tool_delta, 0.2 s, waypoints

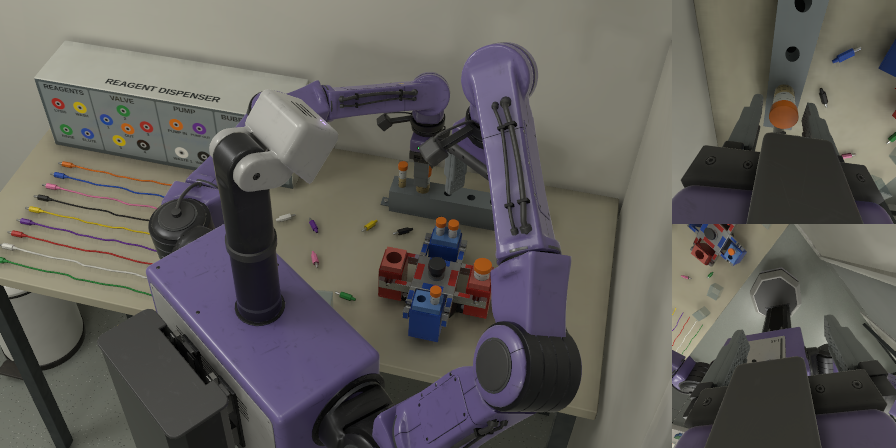R 177 854 845, 0 100 0, 63 0 -78, 94. L 157 1302 1386, 0 100 1, -28 0 -96, 50. Base. Camera 1414, -2 72 69, 100 2 0

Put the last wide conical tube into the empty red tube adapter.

R500500500 L500500500500500500476 B500500500
